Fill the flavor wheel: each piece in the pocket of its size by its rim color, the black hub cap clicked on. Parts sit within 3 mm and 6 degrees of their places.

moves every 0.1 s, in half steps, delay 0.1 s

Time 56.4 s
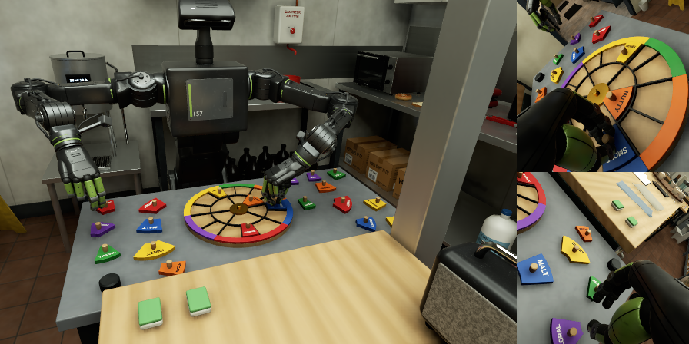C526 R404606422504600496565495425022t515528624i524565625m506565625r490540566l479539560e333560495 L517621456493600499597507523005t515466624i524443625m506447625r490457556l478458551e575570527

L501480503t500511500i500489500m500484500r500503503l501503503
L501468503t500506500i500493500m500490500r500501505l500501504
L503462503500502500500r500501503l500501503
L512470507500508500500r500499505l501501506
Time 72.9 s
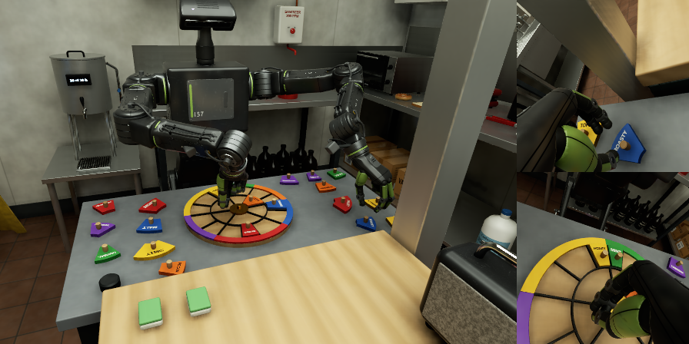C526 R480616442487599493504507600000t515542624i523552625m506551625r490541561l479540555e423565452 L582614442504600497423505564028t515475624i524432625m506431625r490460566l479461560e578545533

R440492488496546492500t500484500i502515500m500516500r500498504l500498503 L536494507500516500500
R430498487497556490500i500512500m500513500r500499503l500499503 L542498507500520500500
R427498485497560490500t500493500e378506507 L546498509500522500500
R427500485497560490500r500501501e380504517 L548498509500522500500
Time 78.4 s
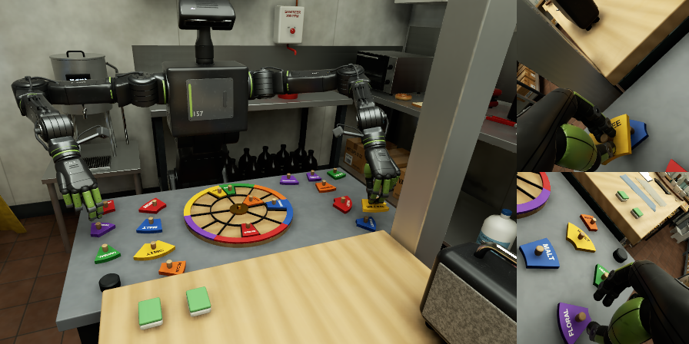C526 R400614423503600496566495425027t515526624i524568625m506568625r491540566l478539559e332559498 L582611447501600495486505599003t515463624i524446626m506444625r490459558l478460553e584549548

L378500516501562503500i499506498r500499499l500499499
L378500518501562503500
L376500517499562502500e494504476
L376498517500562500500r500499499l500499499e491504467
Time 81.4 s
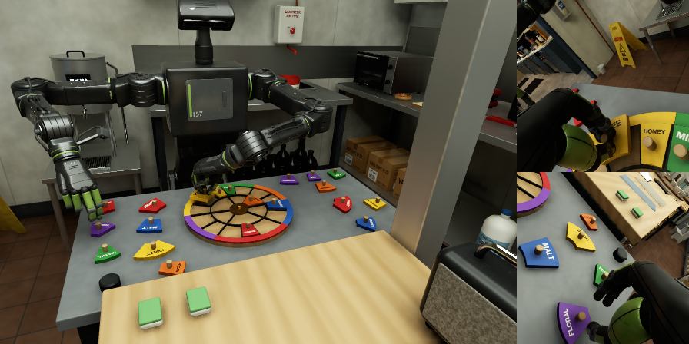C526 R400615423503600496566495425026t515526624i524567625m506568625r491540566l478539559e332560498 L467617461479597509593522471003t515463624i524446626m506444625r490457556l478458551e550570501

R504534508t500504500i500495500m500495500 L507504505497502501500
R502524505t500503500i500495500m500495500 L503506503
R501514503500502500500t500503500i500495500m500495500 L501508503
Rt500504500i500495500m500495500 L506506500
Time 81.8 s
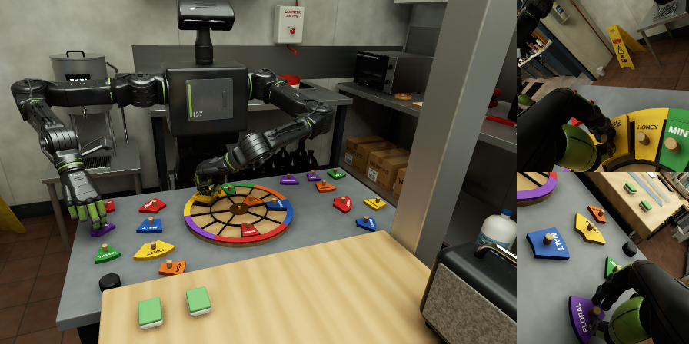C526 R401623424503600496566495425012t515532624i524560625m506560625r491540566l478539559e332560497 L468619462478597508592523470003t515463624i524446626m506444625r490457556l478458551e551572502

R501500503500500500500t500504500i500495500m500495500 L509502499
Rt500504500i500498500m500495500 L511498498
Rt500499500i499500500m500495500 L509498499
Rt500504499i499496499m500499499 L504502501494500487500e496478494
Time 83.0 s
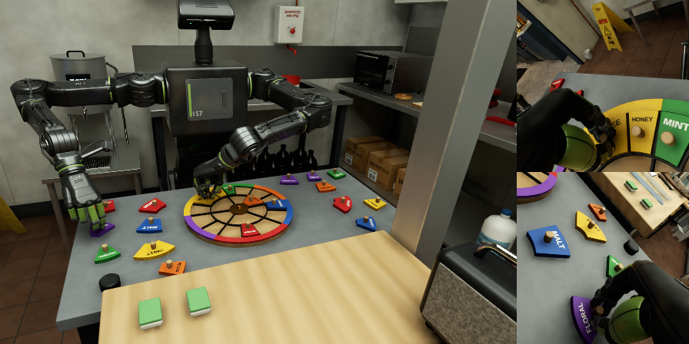C526 R401624424504600496565495424003t515536624i524556626m506553624r490540561l479540555e332560497 L469621462493600501595507468002t516462624i524446625m506444625r490457556l478458551e549566500

R501482503r500501497l500501498 Lt500498499i499502499m500502499
R503470503 L501498503t500501500i500499500m500499500
R509462505500492500500 Lt500503500i500497500m500497500
R519458507500484500500r500501499l500501498 L501494503t500505500i500495500m500495500
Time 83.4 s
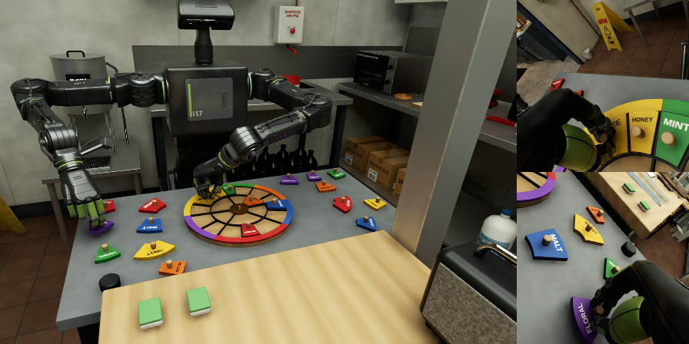C526 R401621424503600496565495424003t515536624i524556626m506553624r490541558l478541553e332560498 L469621462493600501595507468004t515463624i524445626m506443626r490457556l478458551e549566500

R537458510500470500500 L501488503t500513500i500485499m500488499r500500503l501502502
R553462513500458500500 L501480503t500511500i499486499m500489499r500501504l501503504
R560476516500450500500m500499500r499501499 L501468503t500507500i499492500m500493500r500502507l500502504
R562490517500446500500 L503462503t500501500m501499500r500501504l500501503e501472498
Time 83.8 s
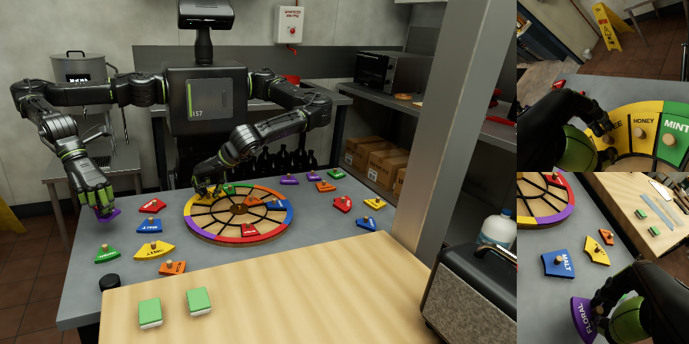C526 R408613426504600497580495440003t515536624i524556626m506553624r490542557l478542551e334560494 L469619462493600501595507468025t515473624i524433625m506433625r490458558l478460553e549565500

R564496518500446500500e531506445 L514470509500504500500i500502501r499500504e509480504
R565496516500446500500 L529484519500510500500r500500502l501500502e517494511
R565494516498446499500 L556492534500518500500i500501500r500500502e536496524
R566500518500444500500 L580498547500526500500r500500502l500500502
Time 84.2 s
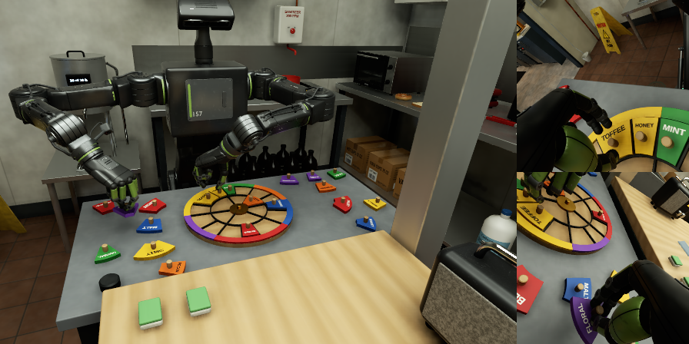C526 R422611429505600499597495476003t515536624i524556626m506553625r489542556l478542551e341562483 L472613463493600501593507465028t515474624i524432626m507432625r490459563l478461556e551561501

R566498518500446500500 L597498556500532500500r500500502l500500502
R566496516498446499500 L602496560500536500500e551498545
R564498518500446500500t502509498i498492497r500501500 L602498560501536498500r500501501l500500502
R562498517500446500500t502508498i498493497 L602498558501534498500
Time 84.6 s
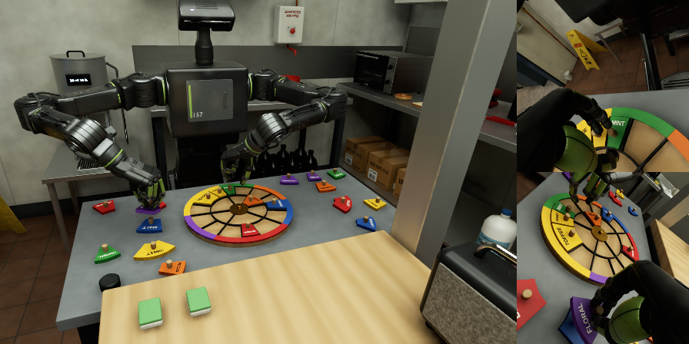C526 R438612433505600501597495523003t515536624i524556626m506553625r489542556l478542551e356566467 L494613476494600502581506442027t515474624i524432625m507432625r490459566l478461558e566561513

R563498515500446500500 L602500558501534498500l501500501e544498553
R565496516500446500500 L603498560501536498500e540496553
R566496518498446499500 L603498560501536498500e538496557
R564498518498446499500 L603500560501536498500e537496561
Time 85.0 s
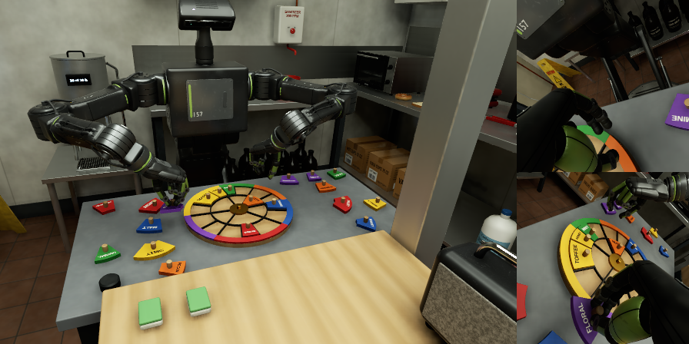C526 R450612435504600503583495556003t515536624i524556626m506553625r490543556l478542551e369567459 L514613487495600503566505425027t515474624i524432625m507432625r490460566l479461560e574561523

R565498516500446500500 L602498560501536498500e531494559
R565498516500446500500 L602498558501536498500e529494558
R564496518500446500500 L602498558501536498500e527492564
R562498517500446500500 L602498560503534499500e521472563
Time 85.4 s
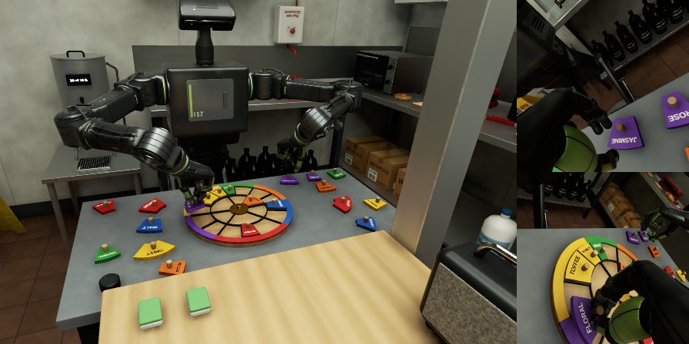C526 R464612438503600505553494585003t515536624i524556626m506553625r490543556l478542551e390568451 L536613500497600504544505410027t515474624i524432625m507432625r490460566l479461560e581560537

R558498516498448499500 L602498560503534499500e516454559
R553500513497454501500 L600498557501536498500e514464565
R539502510493466506500 L595498555501534498500e510478559
R522508508489480511500 L585498551501530498500e508486559
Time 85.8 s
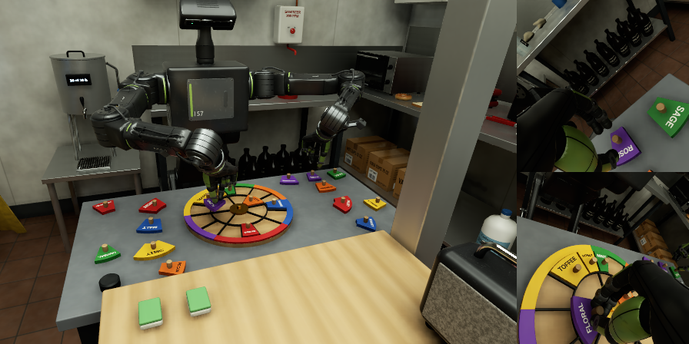C526 R478612441501600505517495598003t515536624i524556626m506553625r490543556l478542551e413566450 L559613512498600505519505402027t515474624i524432625m507432625r490460566l479461560e585553552

R511516506486490514500 L561496536501522498500e504488540
R501524503486498514500 L533500521501514498500e501492520
R497522501489500511500 L516500508e500494506
R497516501493500506500 L507498503501502498500
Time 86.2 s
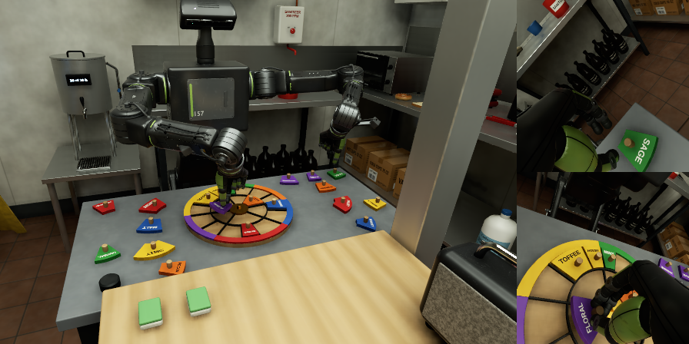C526 R481616442491599496507505600003t515536624i524556626m506553625r490543556l478542551e422565452 L573613520499600505503505400027t515474624i524432625m507432625r490460566l479461560e586550561

L501498503501502498500
L499498502
hold
hold
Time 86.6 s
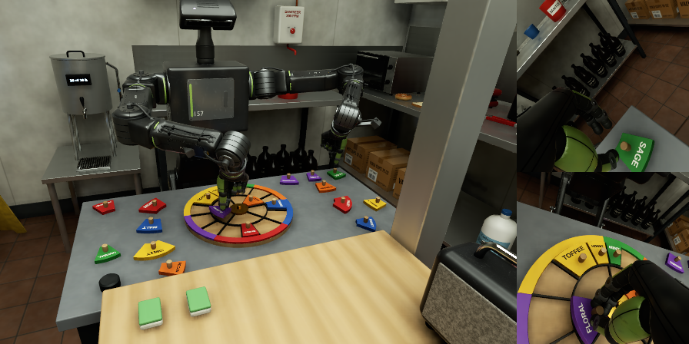C526 R481618442488599493507508600003t515536624i524556626m506553625r490543556l478542551e423566452 L574614521500600506501506400027t515474624i524432625m507432625r490460566l479461560e586550562

hold
hold
R496498500 L496498500
hold
R495498502 L496496500
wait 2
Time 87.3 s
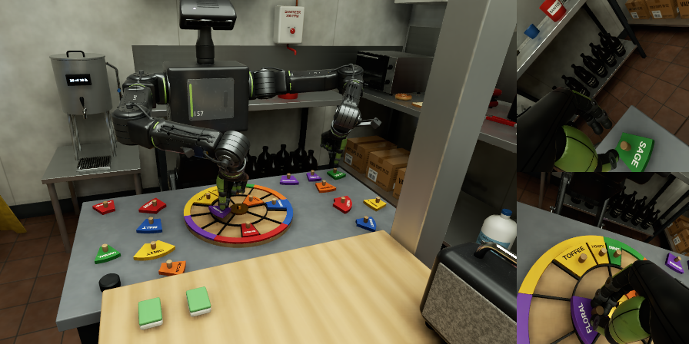C526 R481618442488599493507507600003t515536624i524556626m506553625r490543556l478542551e422566452 L574613521500600506501506400027t515474624i524432625m507432625r490460566l479461560e586550562

hold
R503498499498502499500 L502516501t500497500i500505500m500504500
R507500498 L506534500
R506502500499502497500 L506540500t500497501i500505500m500504501
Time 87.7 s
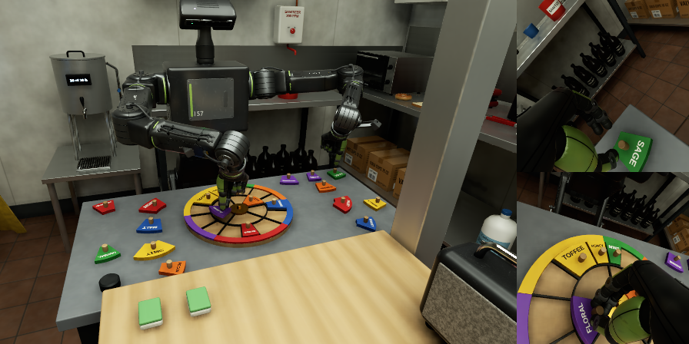C526 R481618442488599493507508599003t515536624i524556626m506553625r490543556l478542551e423566452 L574616521500600506501506400024t515473624i524434626m507434625r490460566l479461560e587550561

R504504501 L504536500498500499500t500497501i500506500m500504501
R500506500498500499500 L500524500t499496500i500505500m500505500
R497508501 L497512501t499494500i500506500m500506500
R499504504 L497504501t500494500i500506500m500506500
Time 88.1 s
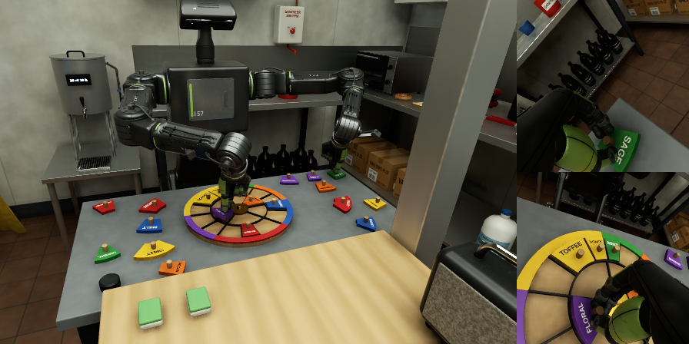C526 R482619442489599492508509599003t515536624i524556626m506553625r490543556l478542551e424566452 L575623520500600505501505400014t515469625i524441626m507439626r490460566l479461560e587553560

R502500507t503508498 Lt500495500i500506500m500506500
R505498508 Lt500494500i500506500m500506500
R504498508501500498500 Lt500497499i500502499m500502499
R497502501509500488500 Lt501493498i499504498m499503498r500500499l500500499
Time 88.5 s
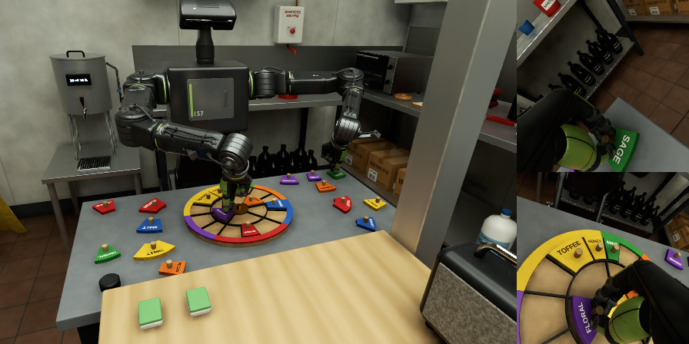C526 R483620443489599492508509599004t515536624i524556626m506553625r490543556l478542551e424567452 L575624520500600505501505400005t515465625i524446627m507444627r490460566l479461560e587553560

R493506497518500481500 Lt501489496i498505498m499505497r500500497l500500497
R491508495517500483500t502511497i499492498 L497498501t502487496i498506498m499506497
R491506495511500487500t503512496i499492497 Lr500500497
R494502498507500494500 Lt501488496i498507497m500507497r500500497l501500498
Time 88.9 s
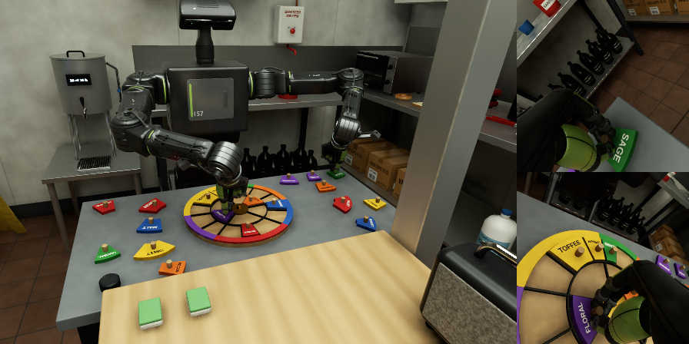C526 R483621442500600502508498600003t515536624i524556626m506552625r490543556l478542551e421570452 L575624520500600505501505400003t515463624i524446626m506444626r490460563l479461557e587553560

Ri497491496 Ll501499498
Lr500500497l501499498
Lr500500497l500500498
Rt502508498i498493498 L497494501
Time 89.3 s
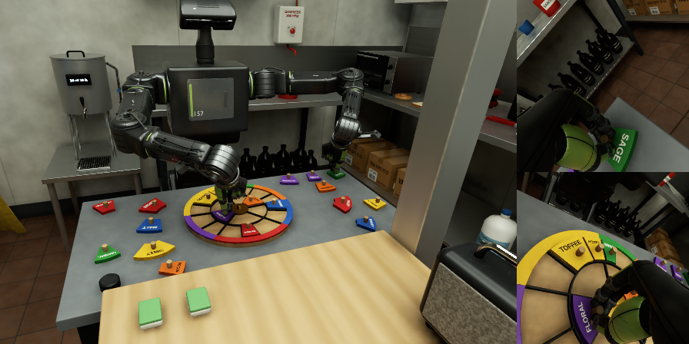C526 R482622442501600504508496600003t516537624i524556626m506552625r490543556l478542551e421571452 L575624520500600505501505400003t515464624i523446626m506445626r490460560l479460554e587553560

Rt501503499i500497499 L497482501r500499497l500500498
R499496502t500499500i500501500m500501500 L496470500500498500500
Rt500497500i500503500m500504500 L488462498500492500500
R497494501t500495500i500505500m500506500 L478458492500484500500r499499499l500499499e497484490
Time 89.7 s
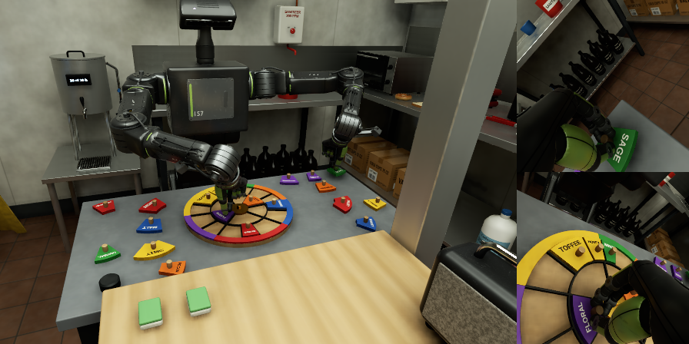C526 R483621442501600504508496600005t515535624i525558626m506553625r490543556l478542551e421571452 L575620520500600505503505400003t515464624i523446626m506445626r490459557l479460552e587552561

R497488501t500488500i500512499m500515500r500498503l501498502 L460456481501468498500e495478479
R496480500t500491500i500510499r500499503l500499503e501486498 L442460472501452498500
R495470502t500495500i499506500m500509501r500498507l501498506e499482497 L432476466500444500500r500499499l500499499
R496462500e499478497 L428492464499440502500
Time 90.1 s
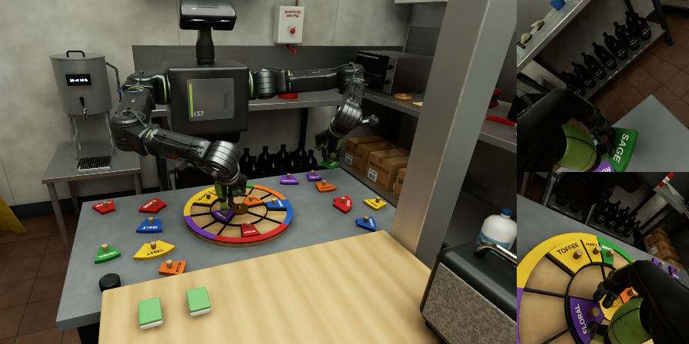C526 R482618442501600504508496600028t515525624i524569625m506568625r490541560l478540554e420568452 L563611514499600505535505406003t515464624i523446626m506445626r490458557l478459552e586548556

R493470497500502500500r500500504l500500502 L425500466500440500500
R486482491500508500500r500500502l500500502 L425498466500440500500
R473492481501514498500r500500502 L426498464499438502500
R462496471501518498500l501499503 L426500464497438501500e498498493
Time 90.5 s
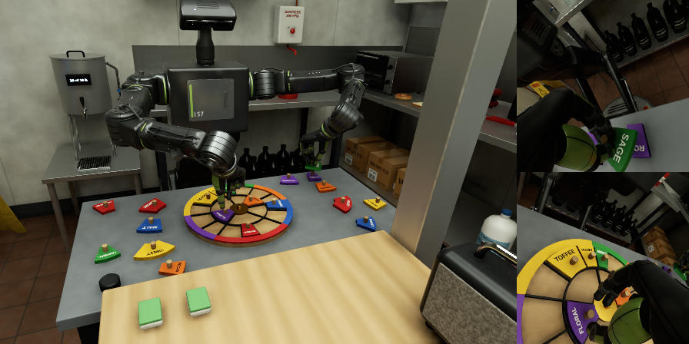C526 R481613440501600504512496599028t515525624i524568626m507568626r490541564l478540557e419566451 L550611507497600504569505427003t515464624i523446626m506445626r490458556l478458551e585549553

R458498465500522500500l501500501 L423498465498438499500
R456498462500524500500r500499501l501500501 L423498465498438499500
R454500463500524500500 L425500466499438502500
R454498463500524500500 L426500464497438501500e499498497
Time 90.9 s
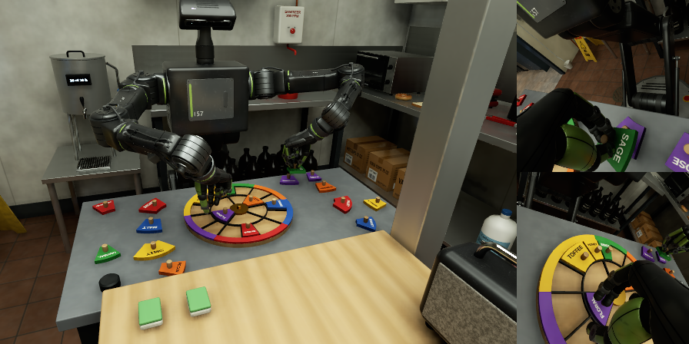C526 R472613432502600504529495596028t515525624i524568626m507568626r490540566l479539559e410566450 L534611499496600503594505466003t515464624i523446626m506445626r490458556l478458551e585548552

R455498462500524500500 L426500464498438499500e498488495
R455498462500524500500 L425498466498438499500e495484490
R455498462500526500500 L425498466497438501500e493480485
R454498463500524500500 L426500464497438501500e485468471
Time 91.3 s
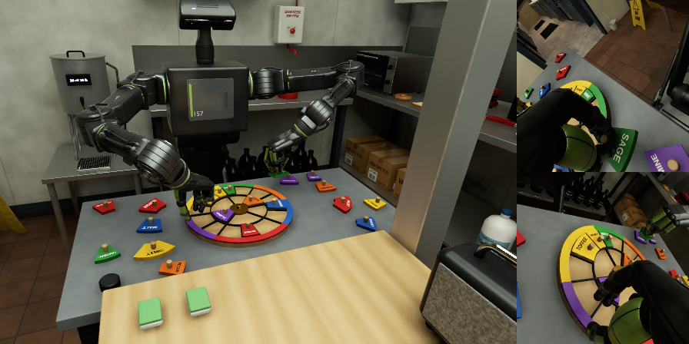C526 R462613424503600504546495589028t515525624i524568626m507568626r490540566l479539560e402567450 L518611491495600500599504512003t515464624i523446626m506445626r490458556l478458551e584546551

R456498464500522500500 L430500465498440499500
R460498466500522500500 L431498468498444499500e457418443
R467498473500518500500 L445496475496458500500e445406443
R477498483500512500500 L465498485496472500500e444418455
